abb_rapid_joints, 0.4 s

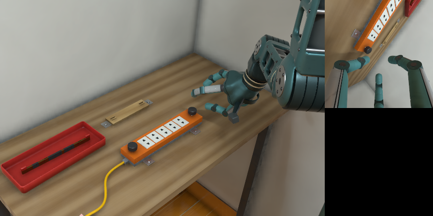R joints 46 -12 92 14 -72 -61, 376 -120 113, 81 17 -57, 55 11 82, 52, tips 0 -34 152, 30 17 152, -30 17 152. Torso joints 830. Base. Camera -174 577 733, 57 -56 -61, -67 -74 5
MoveAbsJ [45.5,-12.3,91.8,13.9,-71.6,-60.8], vmax, fine, tool0;
g_MoveTo 51.6;
Set_thumb [0.0,-33.9,152.3];
Set_index [29.6,17.1,152.3];
Set_middle [-29.6,17.1,152.2];
Set_torso [830.4];
Set_base [0.0,0.0,0.0];

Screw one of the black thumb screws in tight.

MoveAbsJ [41.2,-1.0,84.9,4.9,-82.9,-80.8], vmax, fine, tool0;
g_MoveTo 42.3;
Set_thumb [0.0,-28.9,152.3];
Set_index [25.6,15.1,152.3];
Set_middle [-25.6,15.1,152.2];
Set_base [0.1,0.0,0.0];
